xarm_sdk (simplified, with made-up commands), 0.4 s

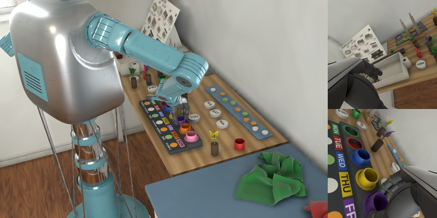R 310 -268 49, 0 0 -100, 98 22 0, 35, tips 15 21 124, 21 71 125, 4 72 125. L 311 387 276, 0 0 -100, -100 0 0, 96, tips 15 12 123, 21 -106 124, 4 -106 125. Base. Camera -688 -1311 983, 56 64 -52, 72 -69 -8
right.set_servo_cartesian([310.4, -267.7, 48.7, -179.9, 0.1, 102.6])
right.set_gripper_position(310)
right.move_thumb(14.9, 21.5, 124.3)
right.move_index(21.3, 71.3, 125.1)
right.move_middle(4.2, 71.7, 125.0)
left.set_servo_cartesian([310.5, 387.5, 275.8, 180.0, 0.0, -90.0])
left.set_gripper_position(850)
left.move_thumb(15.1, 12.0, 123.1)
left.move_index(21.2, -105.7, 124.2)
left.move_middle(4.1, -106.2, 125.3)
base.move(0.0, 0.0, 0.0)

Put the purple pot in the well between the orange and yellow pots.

right.set_servo_cartesian([310.6, -267.7, 47.1, -179.9, 0.2, 102.7])
right.set_gripper_position(326)
right.move_thumb(14.9, 20.4, 124.3)
right.move_index(21.3, 72.3, 125.1)
right.move_middle(4.2, 72.7, 125.0)
base.move(-0.1, -0.1, 0.0)
